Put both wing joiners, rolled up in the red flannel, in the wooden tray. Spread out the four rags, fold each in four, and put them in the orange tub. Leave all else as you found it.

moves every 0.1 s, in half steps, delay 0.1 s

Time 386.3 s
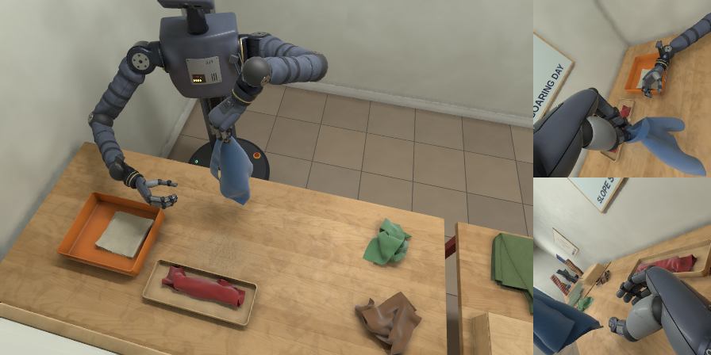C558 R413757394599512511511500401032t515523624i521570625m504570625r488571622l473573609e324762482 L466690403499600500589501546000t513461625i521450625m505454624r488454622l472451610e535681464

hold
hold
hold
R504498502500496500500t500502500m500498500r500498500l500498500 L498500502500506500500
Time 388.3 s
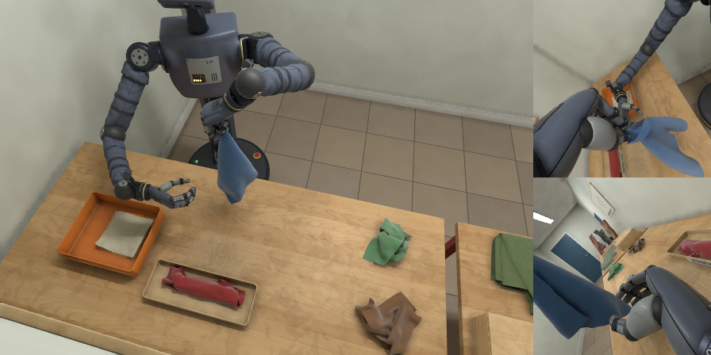C558 R428754398582512556556500417028t515525624i521568625m504569625r488569622l473571609e341762463 L462690408500600500599500490000t513461625i521450625m505453625r488454622l472451610e524683457

R520496504500484500500 L495498507500522500500
R518496502498484500500 L495500507500520500500
R516496503500486500500 L496500504500516500500
R514496503500490500500 L496500502502512500500
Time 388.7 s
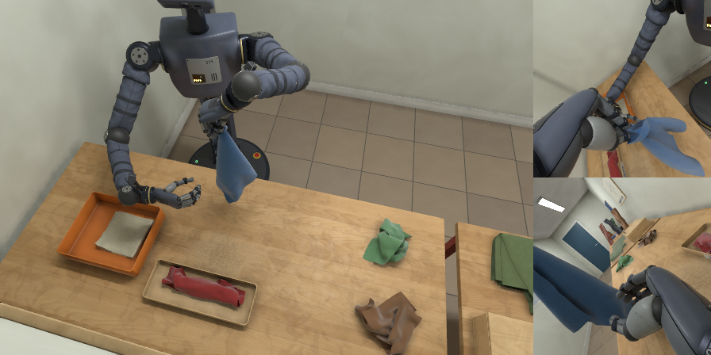C558 R432753398575512565566500425028t515525624i521568625m504569625r488569622l473571609e347760458 L461690409500600500597500475000t512461625i521450625m505453625r488454622l472451610e520683455

R510498503500492500500 L498500504502510500500
hold
R502500500
hold
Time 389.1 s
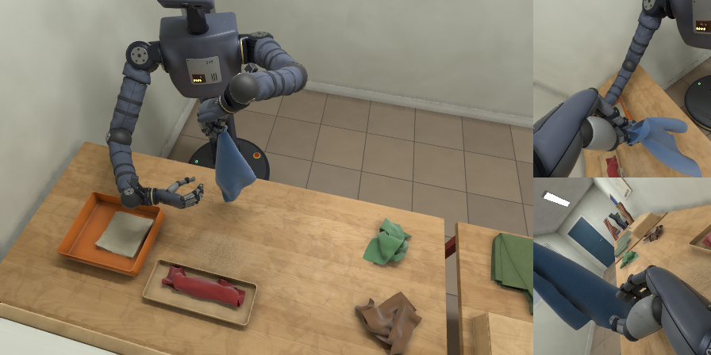C558 R434753399572512569569500428028t515525624i521568625m504569625r488569622l473571609e350759455 L461690409500600500595501469000t512461625i521450625m505453625r488454622l472451610e518683454

hold
hold
hold
hold
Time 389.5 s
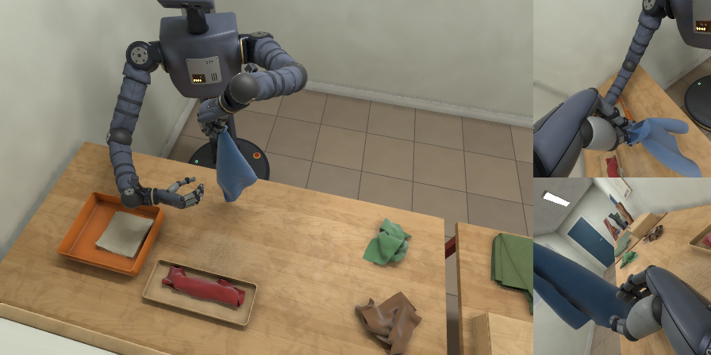C558 R434753399572512569569500428028t515525624i521568625m504569625r488569622l473571609e350759455 L461690409500600501595500469000t512461625i521450625m505453625r488454622l472451610e518683454

hold
hold
hold
hold
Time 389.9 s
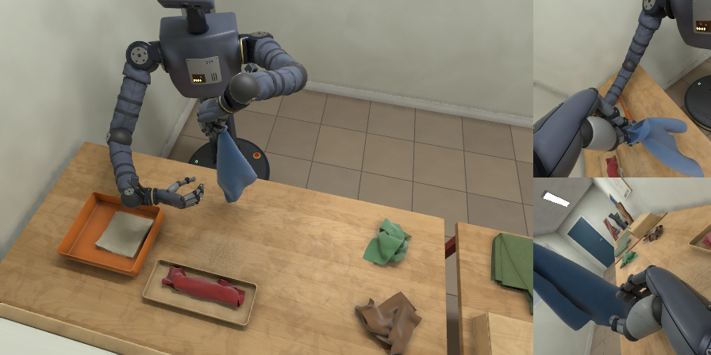C558 R434753399572512569569500428028t515525624i521568625m504569625r488569622l473571609e350759455 L461690409500600500595500469000t512461625i521450625m505453625r488454622l472451610e518683454

hold
hold
hold
R502500502500496500500
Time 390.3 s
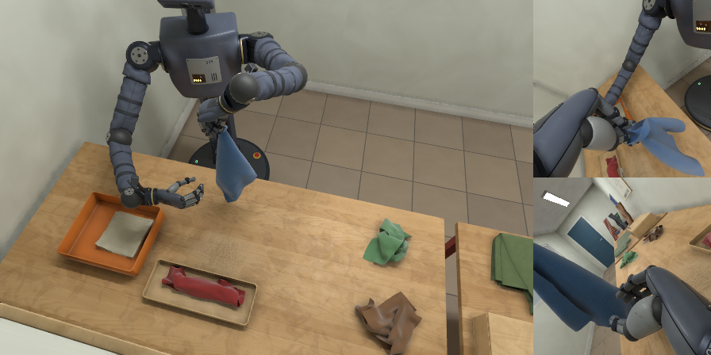C558 R434753399572512569569500428028t515525624i521568625m504569625r488569622l473571609e350759455 L461690409500600500595500469000t512461625i521450625m505453625r488454622l472451610e518683454

R502498504500494500500
R507498505500492500500
R507498507498490500500
R507498507498488500500
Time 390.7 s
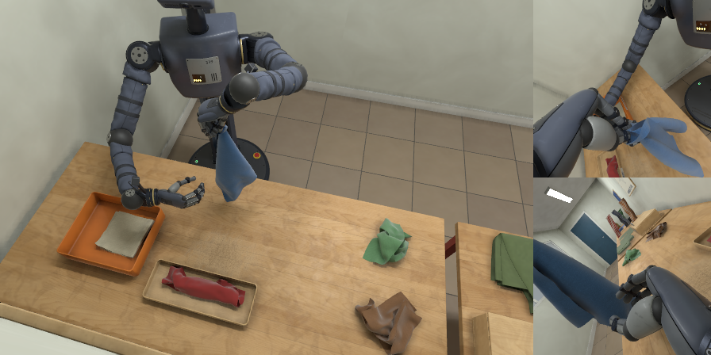C558 R435753400568512572573500431028t515525624i521568625m504569625r488569622l473571609e352758454 L460690409500600500595500469000t512461625i521450625m505453625r488454622l472451610e518683454

R507498507500488502500
R509496509500488502500
R509496509500488500500
R509498507500488500500
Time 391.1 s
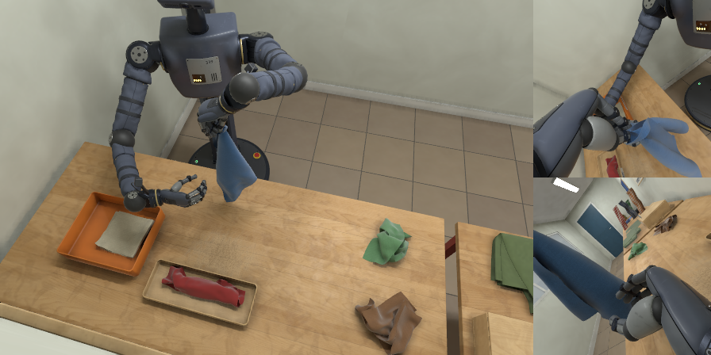C558 R436752402561512578579500438028t515525624i521568625m504569625r488569622l473571609e355757451 L461690409500600500595500469000t512461625i521450625m505453625r488454622l472451610e518683454

R509498507500488500500
R509498507500488500500
R507498509500488500500
R507496509500486500500
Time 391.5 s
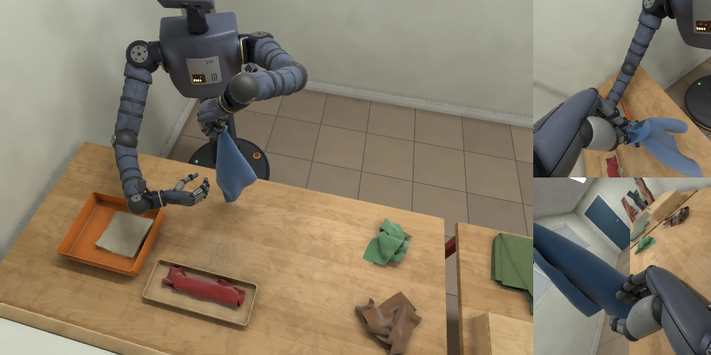C558 R438752404554512583584500445028t515525624i521568625m504569625r488569622l473571609e359755449 L461690409500600500595500469000t512461625i521450625m505453625r488454622l472451610e518683454

R509496507500486500500
R509498507500488500500
R509498509500488500500
R507498509500488500500
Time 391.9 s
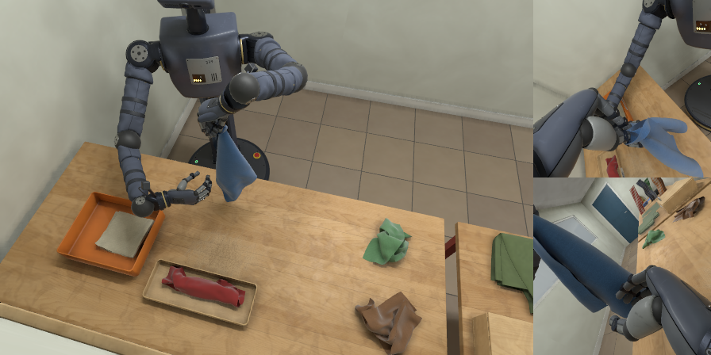C558 R439751406546512588589500454028t515525624i521568625m504569625r488569622l473571609e363753446 L461690409500600500595500469000t512461625i521450625m505453625r488454622l472451610e518683454

R509498511500488500500
R514498517500488500500
R516498525500490500500
R519500528498492500500e498504502
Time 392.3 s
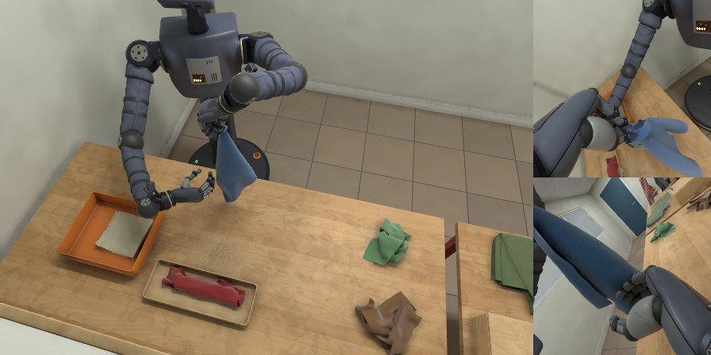C558 R441751409538512592592500462028t515525624i521568625m504569625r488569622l473571609e367752445 L461690409500600500595500469000t512461625i521450625m505453625r488454622l472451610e518683454

R517500531500492500500
R517500531500494500500 L498498500
R517500531500496500500
R513500529
